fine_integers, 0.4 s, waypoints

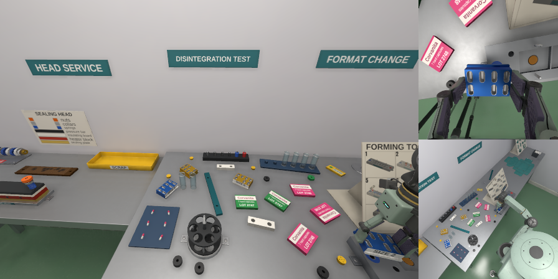R 552 -373 113, -1 2 -100, -7 -100 -2, 75. Base. Camera 246 15 541, 86 14 -49, 16 -99 0
55163,-37337,11308,-31229,1094,109,7538,0,0,0

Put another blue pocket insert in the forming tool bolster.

56742,-49223,11300,-31348,-1597,-20,6564,17,-2,0
